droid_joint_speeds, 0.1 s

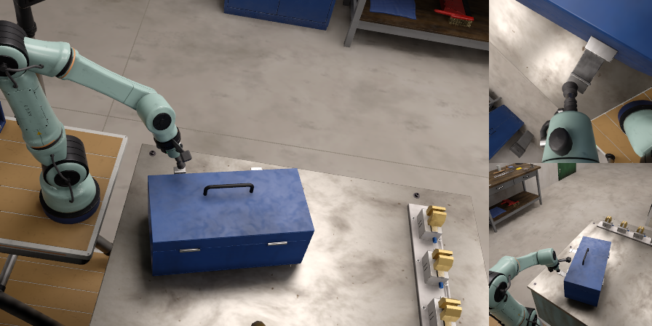R joints -24 -17 -4 146 -19 33 -110, 585 -45 110, 37 -3 -93, -54 -82 -19, 40. Camera 697 -1018 1326, 4 64 -77, 99 10 13

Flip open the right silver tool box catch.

[1.12, 0.13, 1.05, 0.07, 0.28, -0.27, -0.25, 0.00]
